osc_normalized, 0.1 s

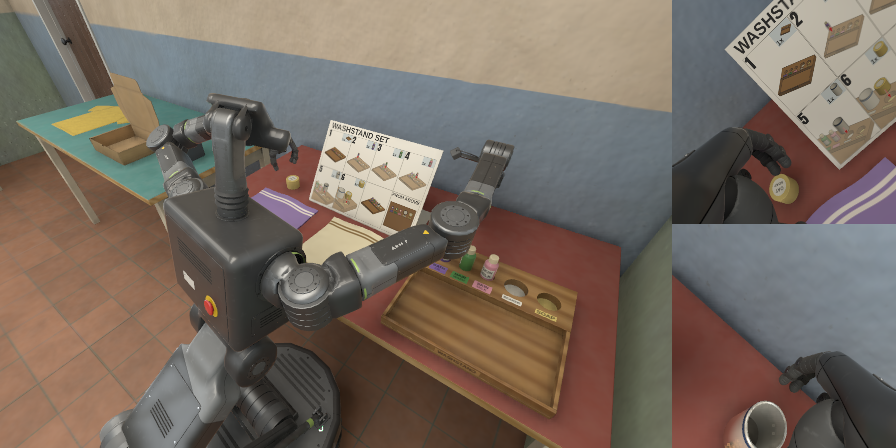R 769 -246 109, 0 0 -100, 96 27 0, 78, tips 15 0 125, 24 93 126, 7 93 126, -10 40 66, -21 39 60. L 418 295 168, 0 0 -100, -100 0 0, 57, tips 15 -11 124, 24 -83 125, 6 -83 126, -10 -40 66, -22 -39 59. Base. Camera -154 -526 707, 54 55 -64, 70 -72 -2

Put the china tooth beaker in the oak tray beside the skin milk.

[-0.005, -0.007, -0.022, 0.000, 0.000, 0.000, -0.63, 0.000, 0.006, 0.000, 0.000, 0.000, 0.000, 0.000, -0.007, 0.000, 0.000, 0.000, 0.000, 0.000, 0.000, 0.000, 0.000, 0.000, 0.000, 0.000, 0.000, 0.000, -0.19, 0.000, 0.000, 0.000, 0.000, 0.000, 0.000, 0.000, 0.000, 0.000, 0.000, 0.000, 0.000, 0.000, 0.000, 0.000, 0.000, 0.000, 0.000]
